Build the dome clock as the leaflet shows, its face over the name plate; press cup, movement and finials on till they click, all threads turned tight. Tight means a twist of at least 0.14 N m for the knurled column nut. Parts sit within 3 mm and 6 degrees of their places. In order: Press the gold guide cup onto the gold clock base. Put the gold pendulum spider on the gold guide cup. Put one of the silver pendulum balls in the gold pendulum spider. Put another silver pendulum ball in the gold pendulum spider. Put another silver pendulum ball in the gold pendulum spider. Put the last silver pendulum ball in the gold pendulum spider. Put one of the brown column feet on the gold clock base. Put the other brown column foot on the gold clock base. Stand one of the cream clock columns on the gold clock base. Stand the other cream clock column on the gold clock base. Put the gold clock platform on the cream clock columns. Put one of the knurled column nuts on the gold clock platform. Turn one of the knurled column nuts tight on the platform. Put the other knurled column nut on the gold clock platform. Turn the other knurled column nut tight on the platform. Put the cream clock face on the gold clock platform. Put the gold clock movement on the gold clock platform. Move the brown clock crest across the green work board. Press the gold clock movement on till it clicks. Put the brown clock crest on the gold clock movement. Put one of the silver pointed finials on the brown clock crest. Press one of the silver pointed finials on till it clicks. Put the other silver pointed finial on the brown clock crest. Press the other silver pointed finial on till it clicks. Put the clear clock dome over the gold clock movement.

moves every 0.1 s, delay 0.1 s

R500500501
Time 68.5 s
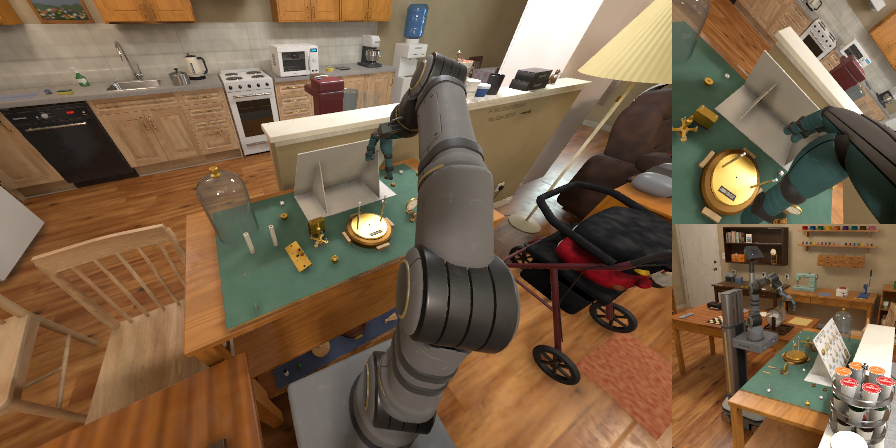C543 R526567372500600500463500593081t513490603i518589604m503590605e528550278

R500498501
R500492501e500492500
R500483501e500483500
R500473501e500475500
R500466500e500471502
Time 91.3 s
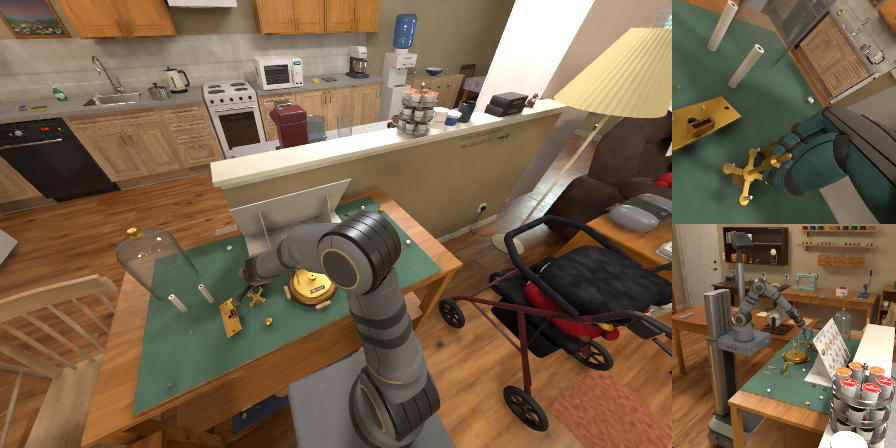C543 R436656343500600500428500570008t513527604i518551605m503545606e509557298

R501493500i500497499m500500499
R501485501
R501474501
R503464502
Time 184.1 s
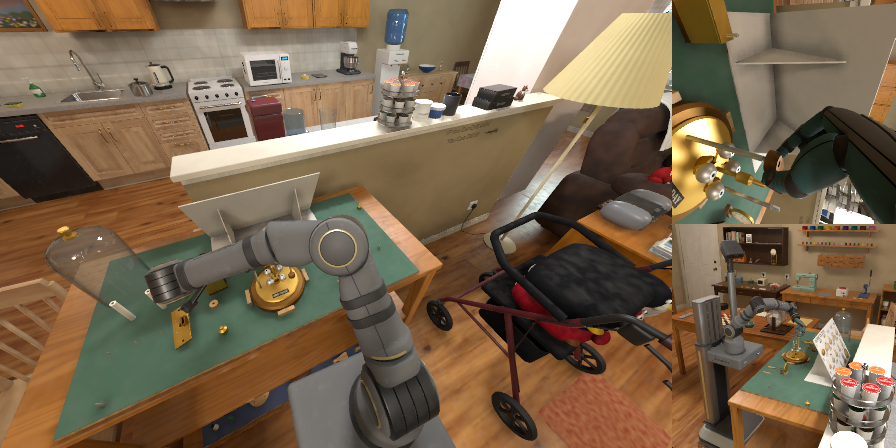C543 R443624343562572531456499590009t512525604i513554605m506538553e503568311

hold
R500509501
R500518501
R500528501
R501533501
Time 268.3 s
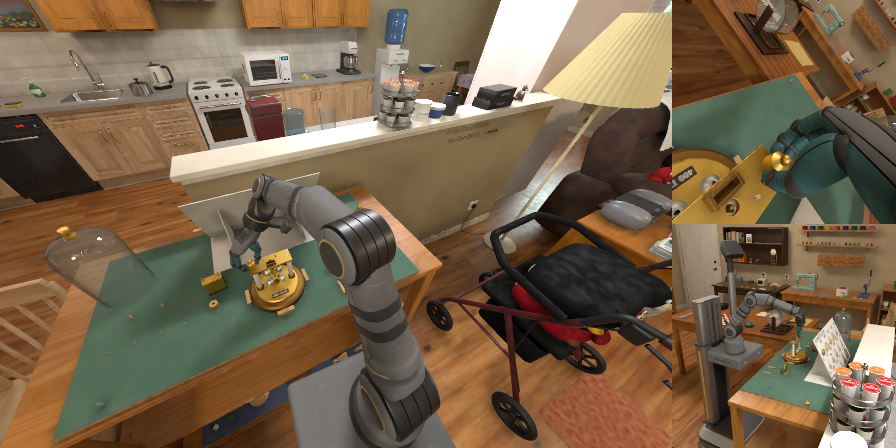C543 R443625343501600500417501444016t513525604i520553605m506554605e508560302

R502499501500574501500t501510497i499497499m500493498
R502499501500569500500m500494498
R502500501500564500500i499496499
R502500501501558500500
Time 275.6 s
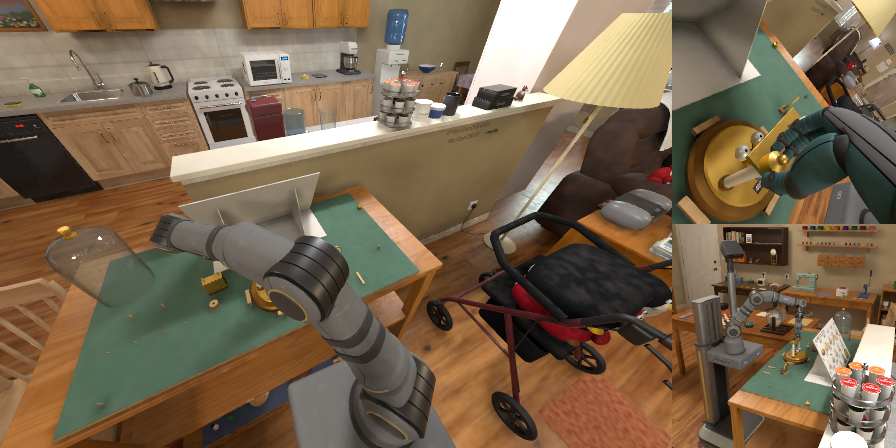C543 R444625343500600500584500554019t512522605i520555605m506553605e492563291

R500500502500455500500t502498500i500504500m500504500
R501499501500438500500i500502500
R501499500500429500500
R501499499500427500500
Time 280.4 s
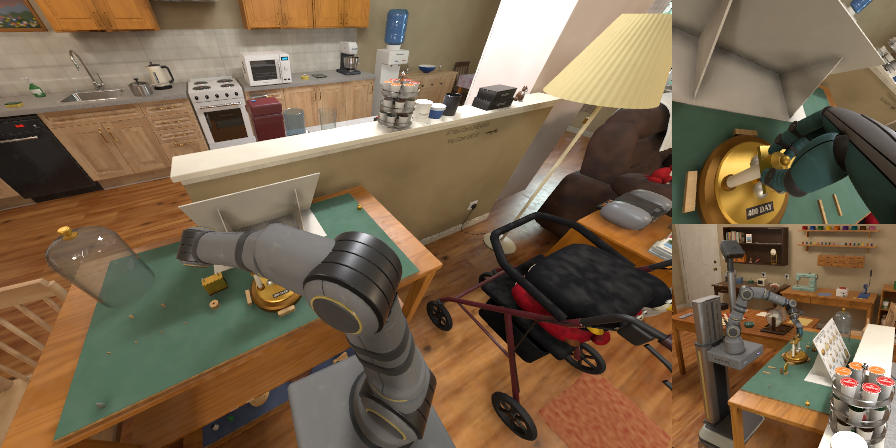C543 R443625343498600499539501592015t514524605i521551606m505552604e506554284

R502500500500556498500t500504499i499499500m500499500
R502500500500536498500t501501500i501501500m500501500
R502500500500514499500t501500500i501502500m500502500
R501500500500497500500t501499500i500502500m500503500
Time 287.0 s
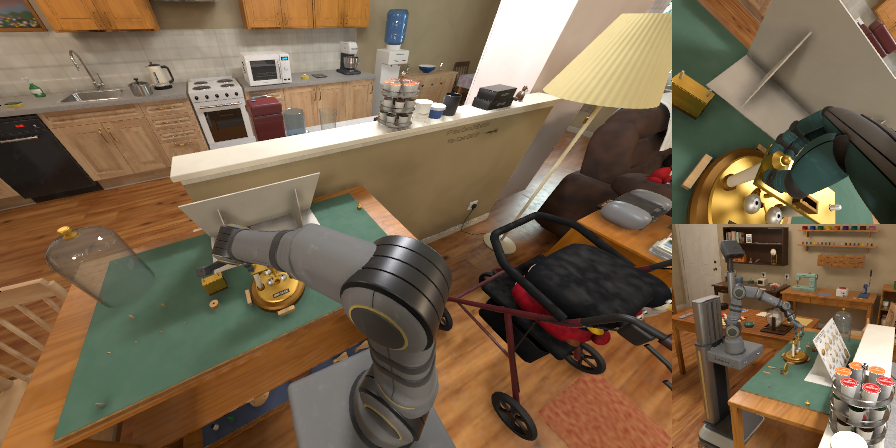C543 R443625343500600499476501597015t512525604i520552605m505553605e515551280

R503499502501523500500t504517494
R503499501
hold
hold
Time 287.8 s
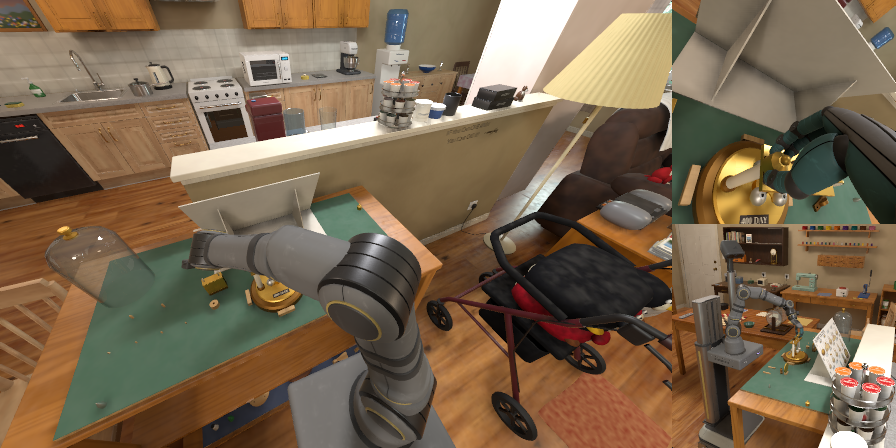C543 R443625343499600501510500599015t511525604i520552605m505553604e510552282

R502499501499533500500t506518494m499493497
R502499501499534500500
R502499501500535500500
R502500501500535500500
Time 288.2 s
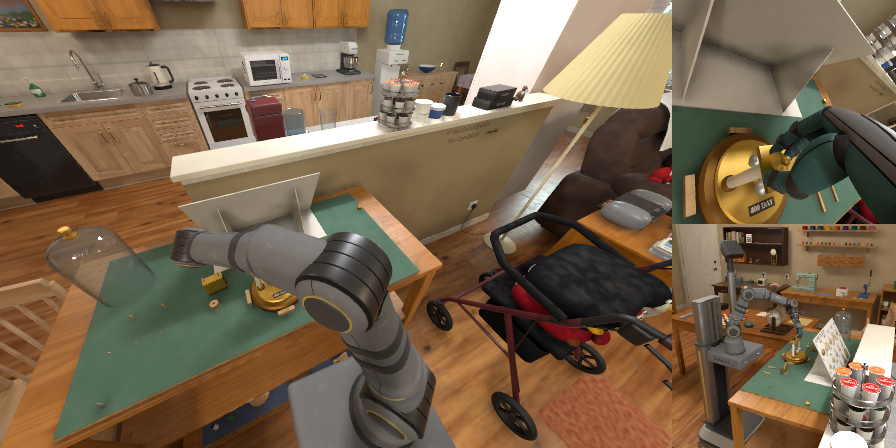C543 R443625343499600500543500590014t511525604i520552605m505552604e504555285

R502500501500535499500
R502500501499535500500
R502500501499533500500
R502499501499524500500
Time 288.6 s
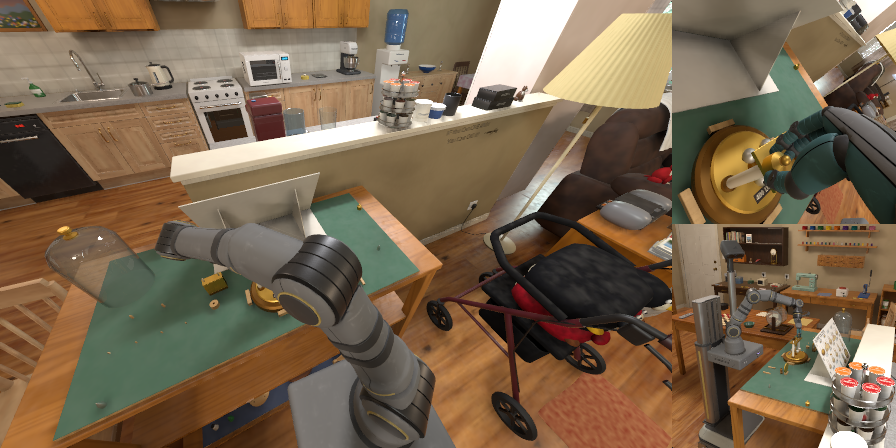C543 R443625343499600501573500569014t511525604i520551605m504552604e496559288

Rt508518494m500494498
hold
hold
hold
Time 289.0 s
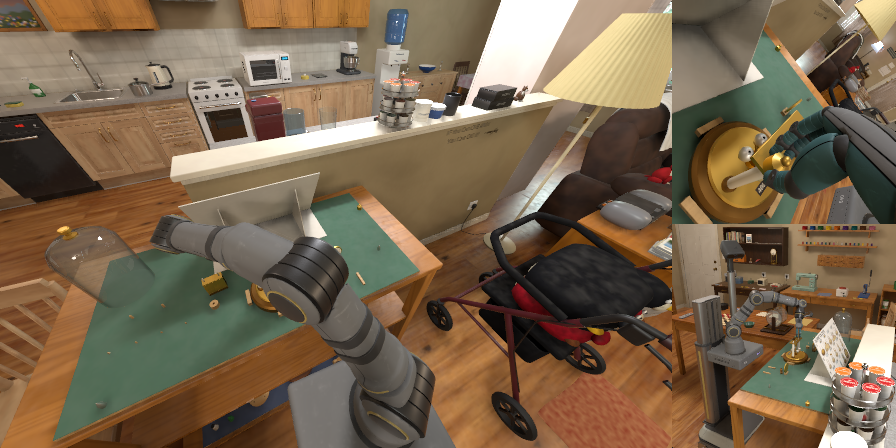C543 R443625343499600501583500556014t512525604i520551605m504553605e492563291

R501499500500500500500
hold
hold
hold
R501499500500500500500
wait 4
R502500500499502500500t503508498i499496499m500497499
R503500500499503500500t500499500i500501500m500499500
R503500500499500500500m500501500
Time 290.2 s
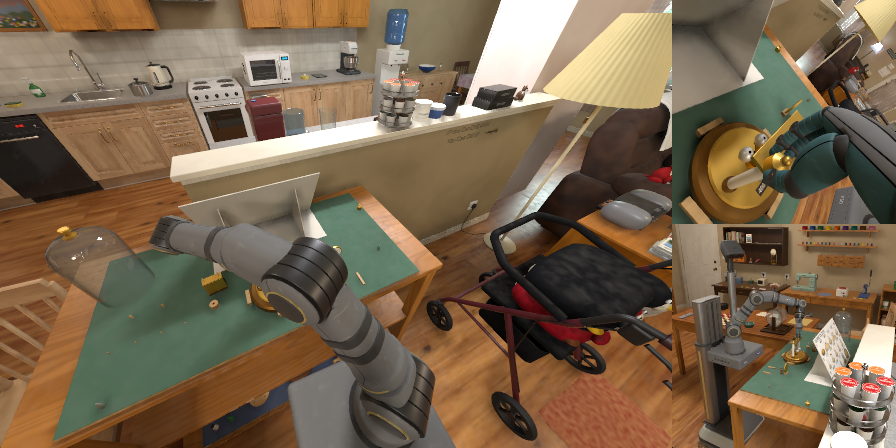C543 R443625343500600501582500557015t512525604i520551605m504553605e492563290

R503500500499493500500t500499500i500502500m500502500
R502499500500474500500t500499500i500502500m500503500
R502499500500456500500t500497500i500503500m500504500
R502499500500441500500t500496500i500506500m500504500
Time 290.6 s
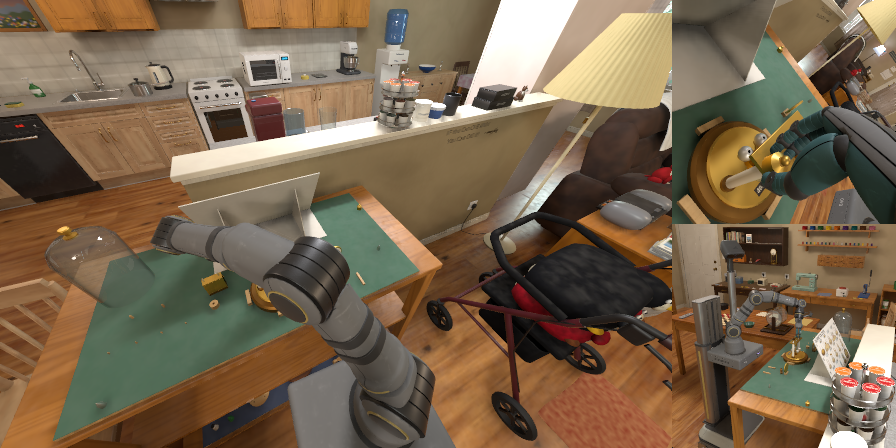C543 R443625343500600500579500561020t512522604i520554605m504555605e493562290

R501499500500434500500t501496500m501503500
R501499500500432500500t501498500
R501499500500432501500t501500500
R501499500500432501500t500501500
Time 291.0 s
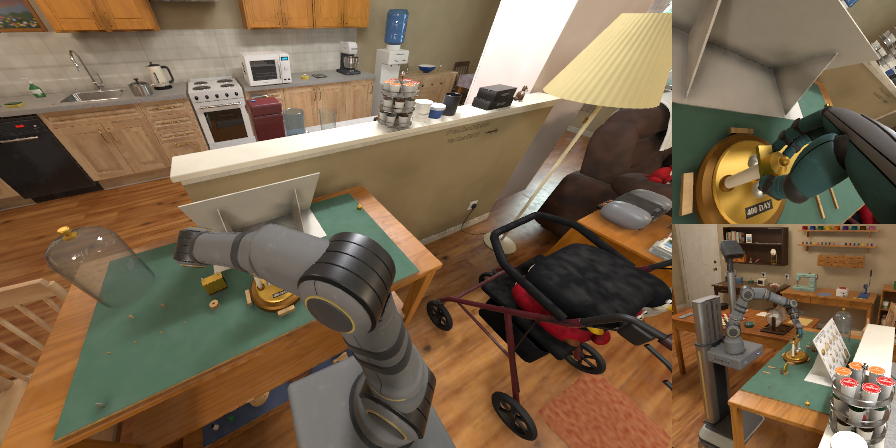C543 R443625343500600500525500597028t513518604i520559605m505559605e506554284

R501500500499434501500
R501499501500439501500
R501499501500445501500
R501499503501450501500
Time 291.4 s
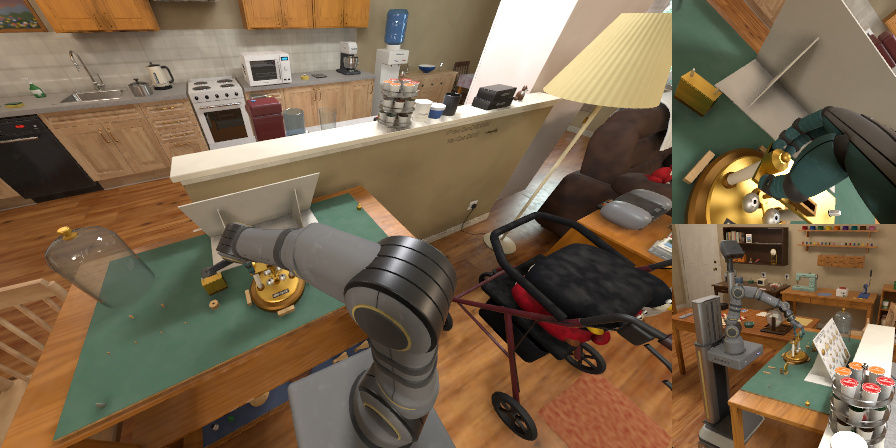C543 R443625343501600498455502589028t513519604i520560605m505559605e517550279

R500499503501451501500
R500499503501451501500
R499499502500447501500t500504500i500495500m500496500
R499499502500442501500t500505500
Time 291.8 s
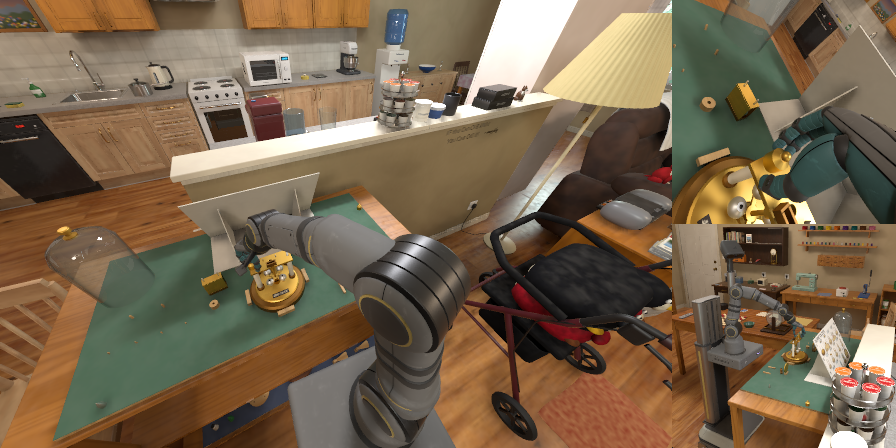C543 R444625343501600499416502554028t513519604i520560605m505559605e519550280

R499498501500444502500t500505500i500495500m500496500
R499498501500459502500t500504500i500501500m500501500
Rt500504500i500501500
Rt500504500
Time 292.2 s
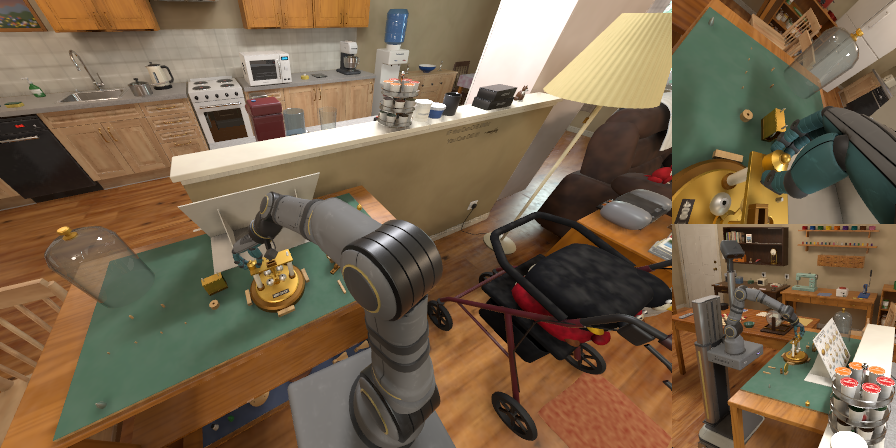C543 R443625343501600500400501500019t513524604i520556606m505556605e515552288

Rt500503499i500496499m500498500
Rt500506498i499494499m500495499
Rt501509497i499493499m500494499
R501500501500502500500t501512496i499493498m500495498
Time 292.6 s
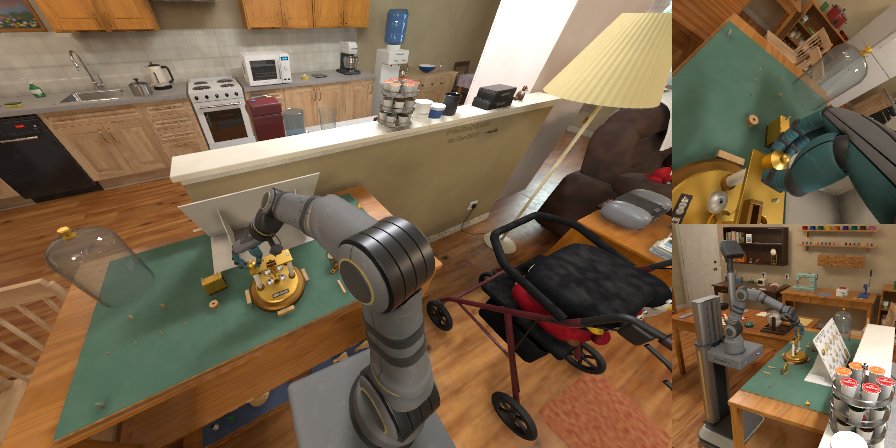C543 R443625343500600500400500493017t513525604i520555605m505555605e515553290

R501500501500506500500t501513496
R501500501500515500500t501514496i499493498m500494498
R501500500500526500500i499492498
R501500500500534500500
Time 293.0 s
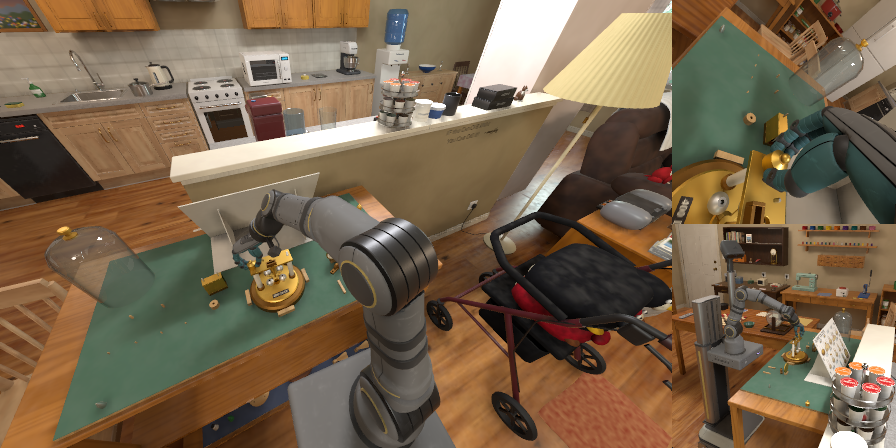C543 R443625343500600500400500501015t512526604i520554605m506554605e515553289

R501500501500538500500t503514495
R501500501500540500500
R501500501500540500500t506515495m499492497
R500499501500534501500t506516494i498491497m499491496
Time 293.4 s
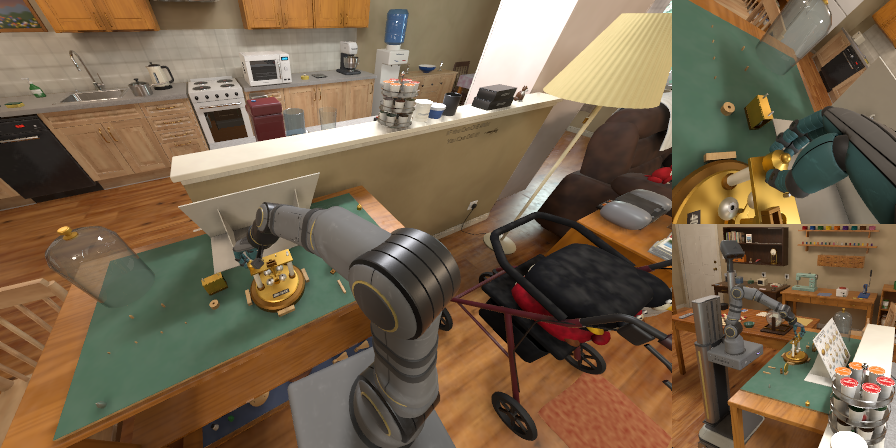C543 R444625343501600499408501540014t510527604i521554605m506555605e518551283

R500499501500526501500t508516495i497490497
R500499501500519501500
R501500501500495500500t510516494
hold
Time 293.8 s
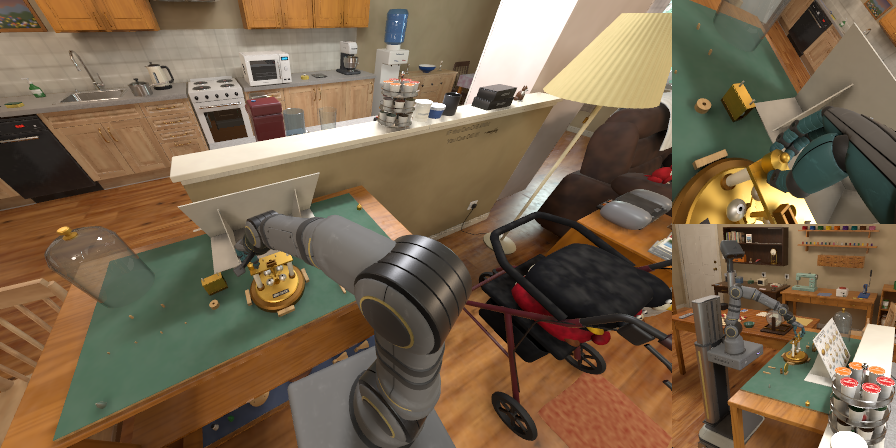C543 R443625343500600499423500564013t509528604i520554605m505553604e519550279

hold
Rt509517494i498489496m500494498
hold
R500500499500503500500
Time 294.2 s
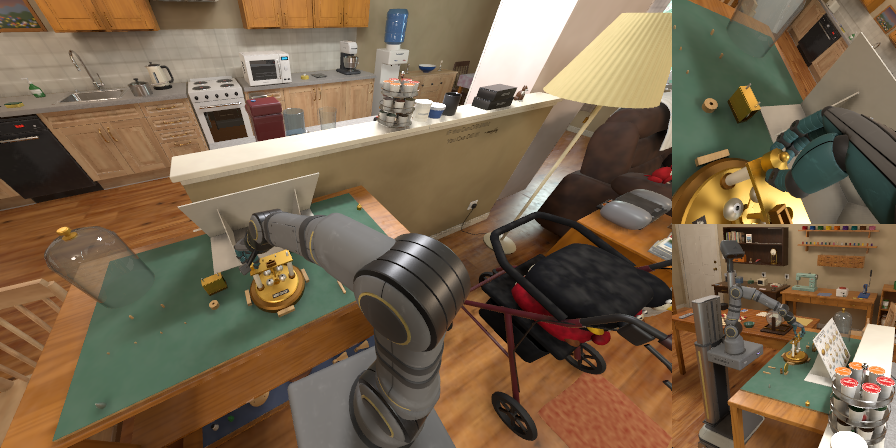C543 R444625343500600500416500555013t511528604i520555606m505552604e519550280

R500500499500511500500
R500500499500519500500
R500500499500524500500
R500500500500524500500t510517494i498488496
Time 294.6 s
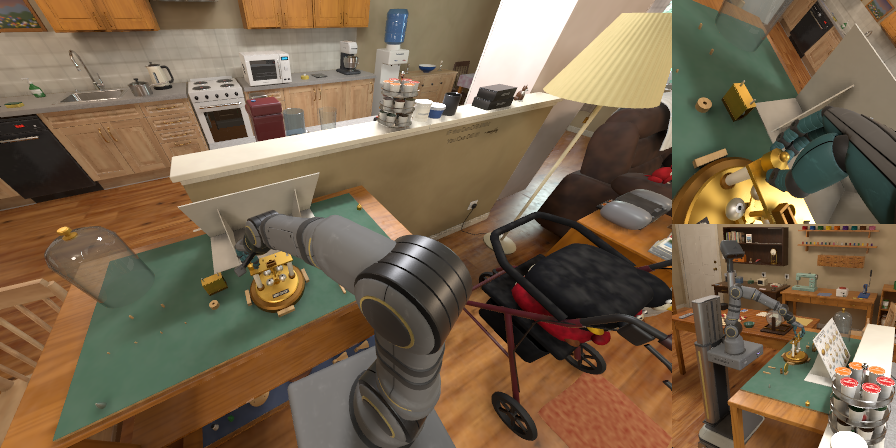C543 R444625343500600500423500564013t510528603i521554605m505553604e519550279

R500499500500517500500
hold
Rt513516494i497488496
hold
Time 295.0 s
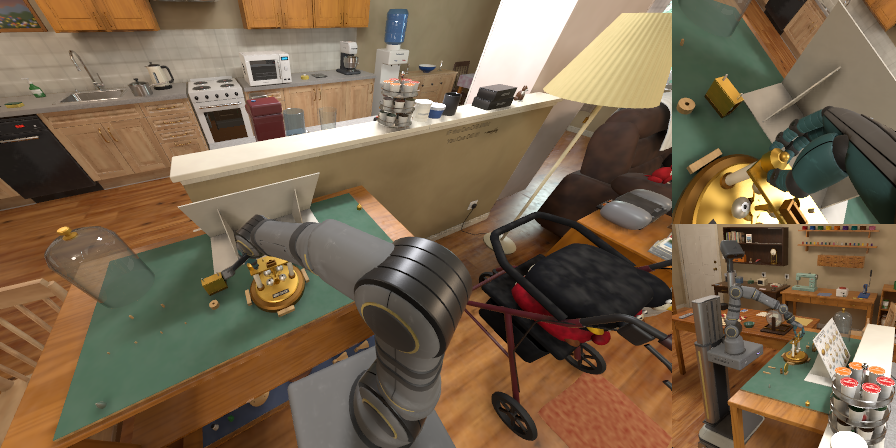C543 R444625343500600500435500576012t509528603i521554605m505552604e519550278

hold
R499500500500500500500t511514495i497489496
R499500500500499500500t505506499i498495499m500498499
R500500500500497500500t500499500i500501500m500501500
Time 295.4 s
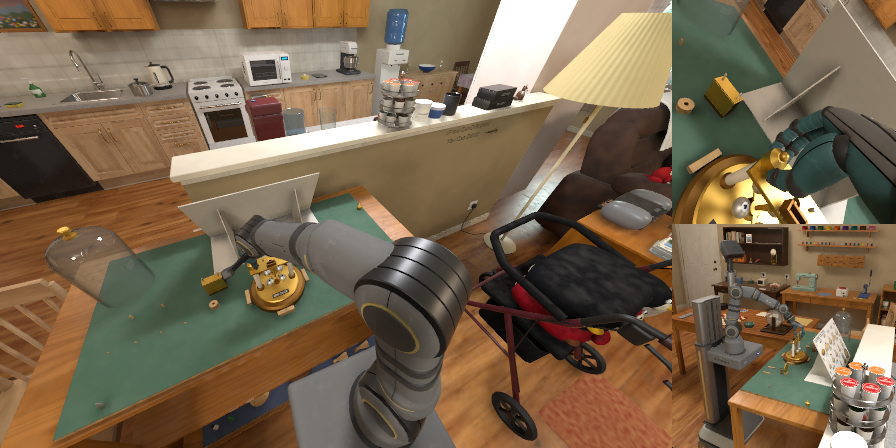C543 R444625343500600500435500576013t509528603i521554605m505552604e519550278

R500500500500496500500
Rt501499500i500502500m500502500
Rt501498500i500502500m500502500
Rt501495500i500505500m500505500
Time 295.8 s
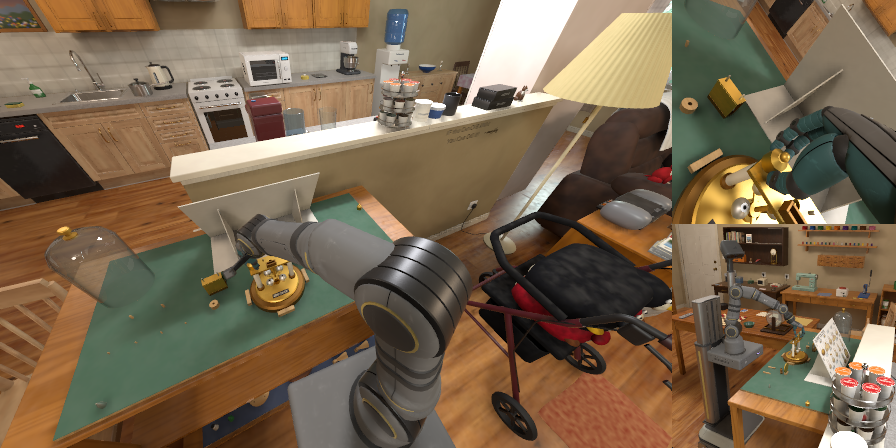C543 R444625343500600500433500574017t508526604i521556605m505554604e519550278

Rt503493501i499505500m500506501
Rt503495501i499505500m500504501
Ri499501500
R500499500500499500500t502499500i499499500
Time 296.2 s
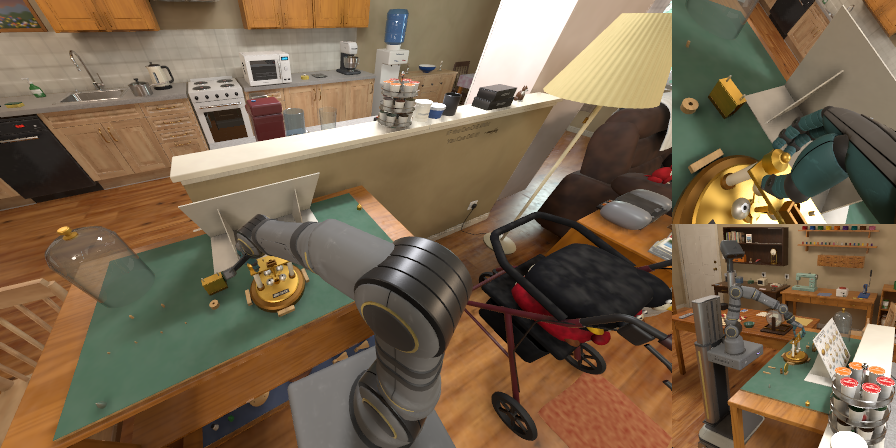C543 R443625343500600500432500574028t511520604i521561605m505560605e519550278

R499498500500498500500t502499500
R499499499499490500500t501499500i500499500
R499499500499477500500
R500500500499464499500
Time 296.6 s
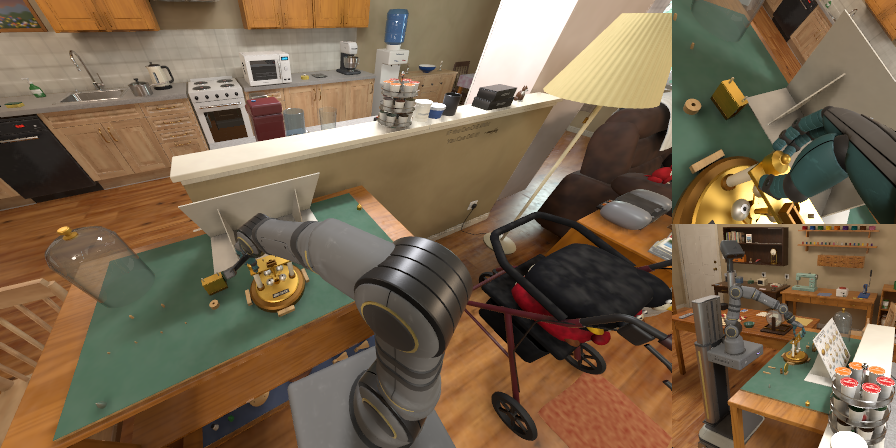C543 R443625343501600500429501570028t513519604i520560605m505560605e519550279

R500499501500453500500
R500499501500445501500t500503500i500497500m500497500
R499499502500441502500t500505500i500495500m500495500
R499499502500442502500i500495500m500495500
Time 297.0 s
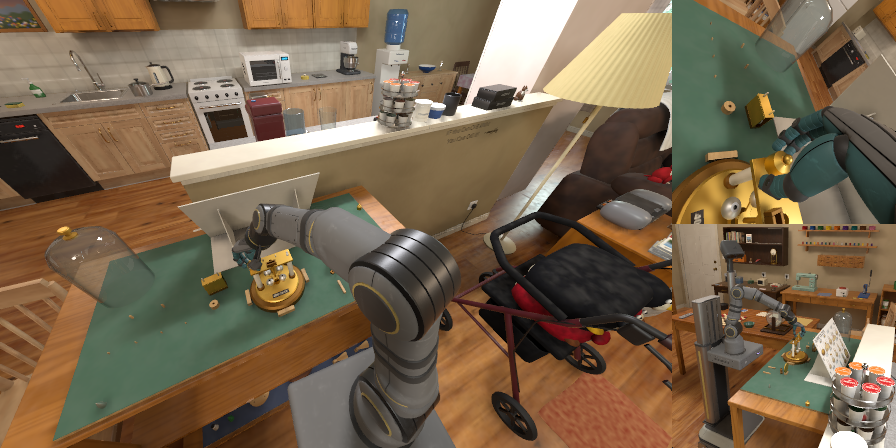C543 R443625342502600499404502529026t513520604i520558605m505558605e518551282

R500499502500457502500t500504500i500495500m500495500
R500499501500474501500t500504500i500494500m500495500
Rt500499500i500494500m500495500
Rt500501500i500499500m500499500
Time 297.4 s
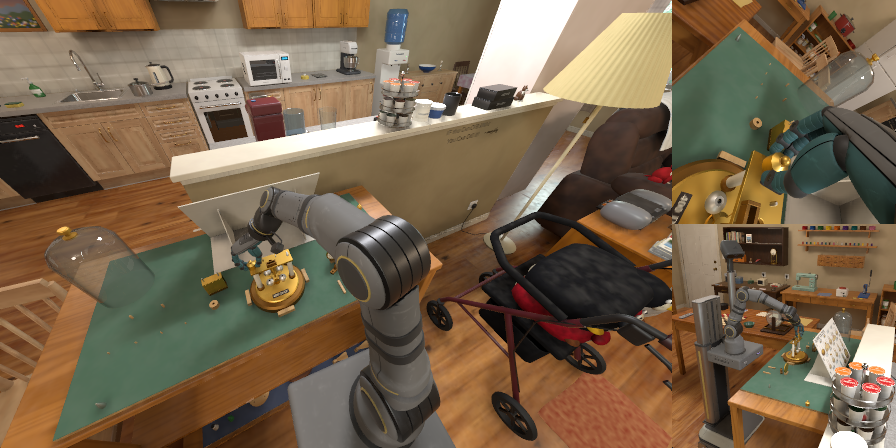C543 R443625343501600500401501485017t513523605i520553606m505553606e514553291

Rt500506498i499498499m500498498
Rt500512497i499497499m500496498
R501500500500502500500t501516495i499494498m500493497
R501499500500505500500t501519494i499492497m500491496
R501499500500511500500i498491497
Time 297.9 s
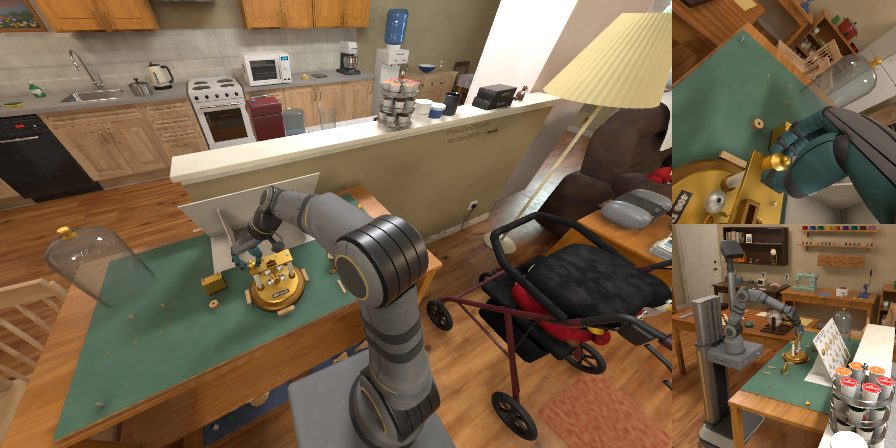C543 R443625343501600500401501484015t513525604i520552606m505553605e514554292

R501499500500518500500t501519494m499490496
R501499501500525500500
R501499501500529500500
R500499501500530500500
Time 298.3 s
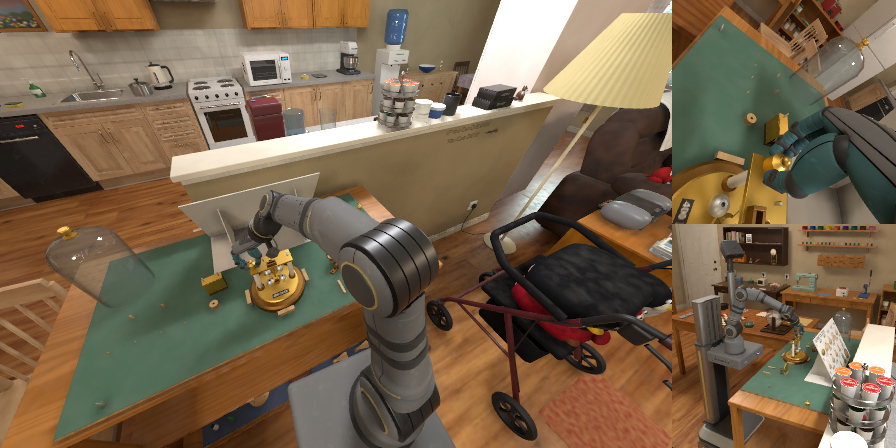C543 R443625342501600500400501502014t511525604i520551605m505553606e515552289

R501499502500531501500t506519493m500489495
R501499502500531501500
R501499502501531500500
R501499502501526500500
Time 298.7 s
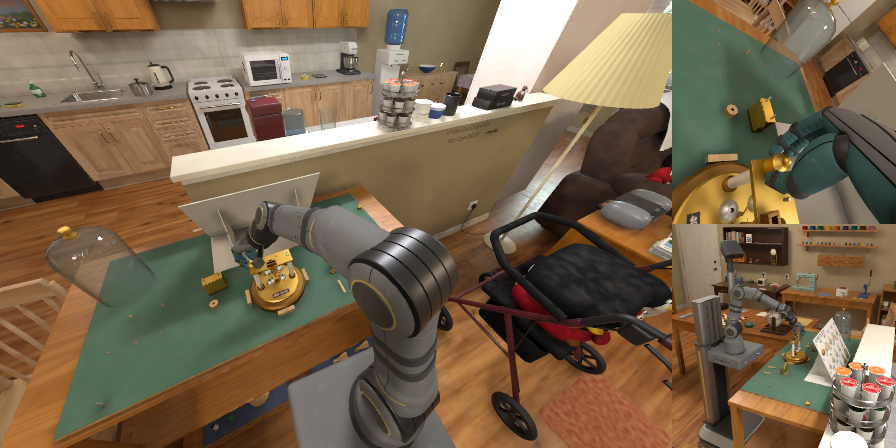C543 R443625343500600499406501535014t509526604i520550605m506554606e518551283

Rt508518494m499487494
R501499502500509501500
hold
Rt510518494m499486494
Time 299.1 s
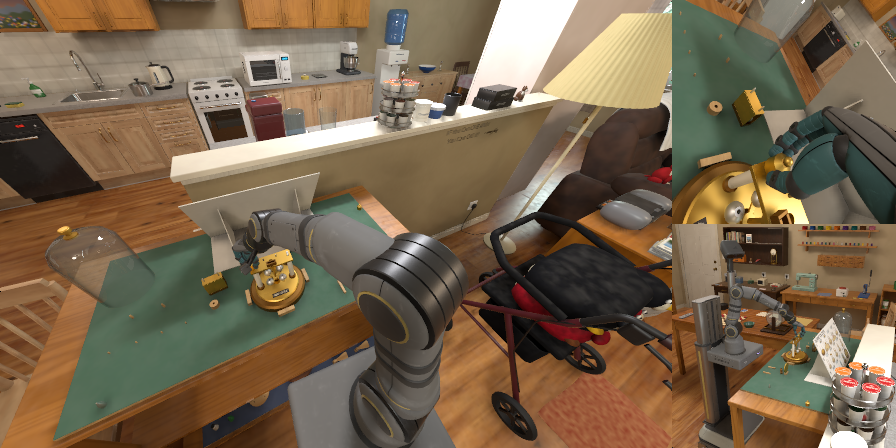C543 R443625343500600500414500551013t509526604i520550605m506555606e519550280

hold
R501500501500500500500
Rt501515495
Rt498513495m499485493
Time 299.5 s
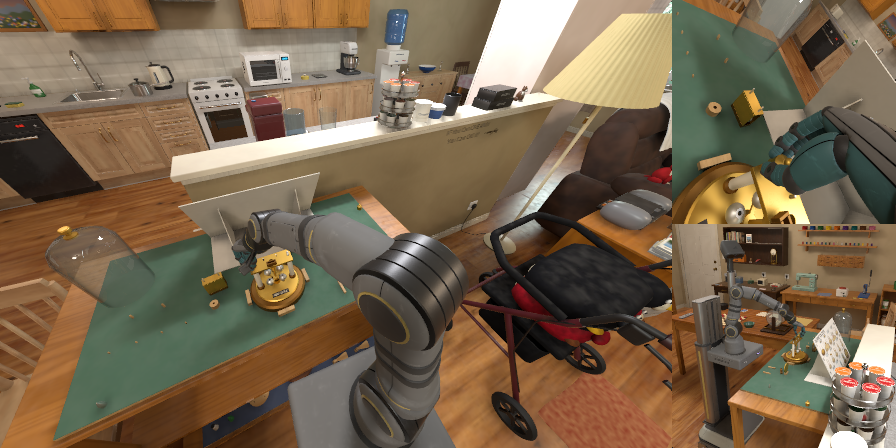C543 R442625342500600500415500552007t519531603i519548605m506554606e519550280

Rt495509497
hold
R503499502t496506498i500497499m499490496
R504499502500498499500t499502499i500499499m500498499
R504499503500497499500t501500500i500501500m500501500
R504499503500495499500t500499500i500502500m500501500
R503499503499495500500t499498500i499502500m500501500
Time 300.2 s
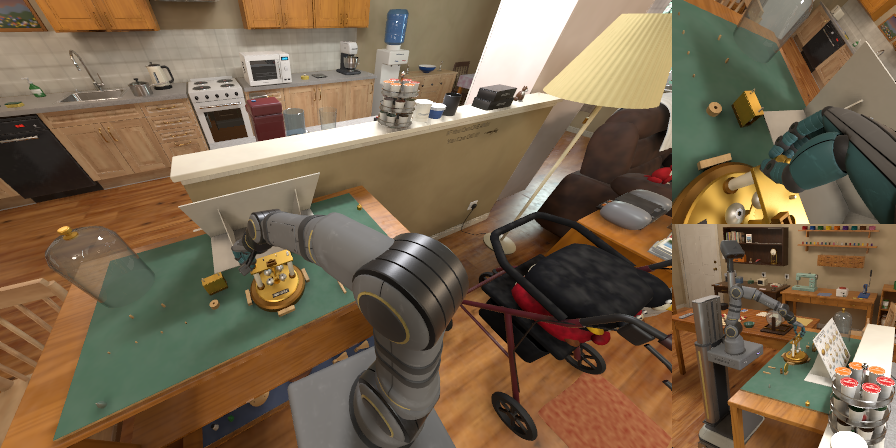C543 R443625342500600500414500551008t520531603i520549605m505556606e519550280

R503500502t499497500i499502500m500502500
Rt497492501i500507500m500505499
Rt494489501i500508500
R501500501500499499500t493490501i500508500m500502500
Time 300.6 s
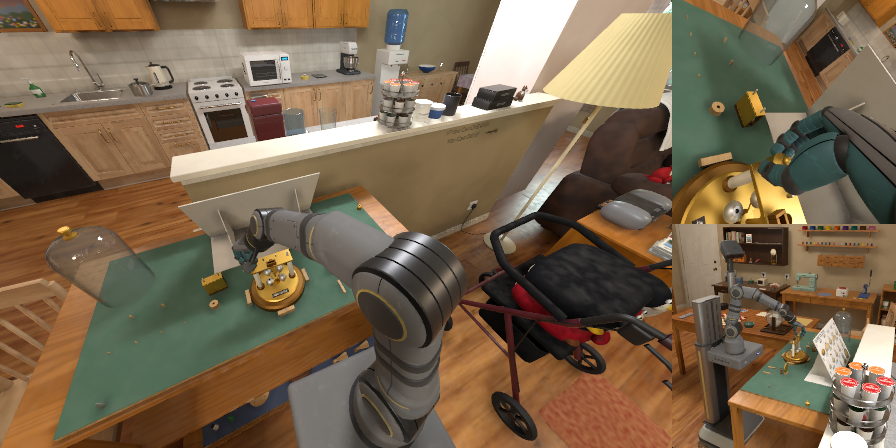C543 R443625343500600500412500548016t520527603i519554605m505558606e519550281

Rt495495501i500504500
Ri501500500m500499500
Ri500499500
Ri500499500
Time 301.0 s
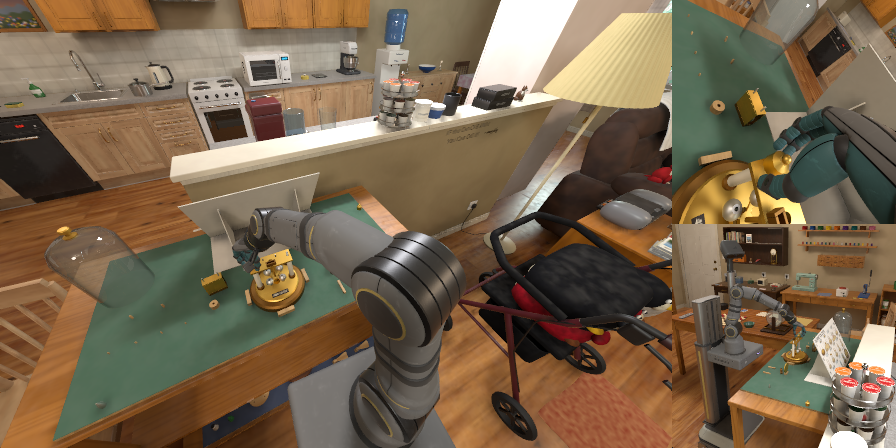C543 R443625343501600500412501547030t514519605i520561605m505560606e518550281

hold
Rt499505500i500497500m500496500
Rt499506500i500496500m500495500
Ri500496500m500495500
Rt500505500i500496500m500495500
